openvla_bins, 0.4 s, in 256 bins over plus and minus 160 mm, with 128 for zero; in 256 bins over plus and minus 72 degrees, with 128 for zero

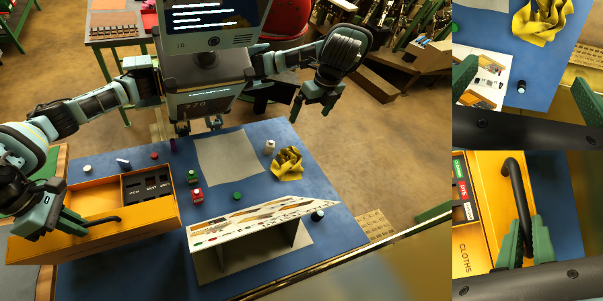R -333 179 511, 42 63 65, 31 57 -76, 12. L 263 -112 700, -6 60 80, 95 -22 24, 110. Base. Camera 812, 6 -60 -80

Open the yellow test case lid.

130 135 126 129 128 128 21 128 128 128 128 128 128 255 128 128 128
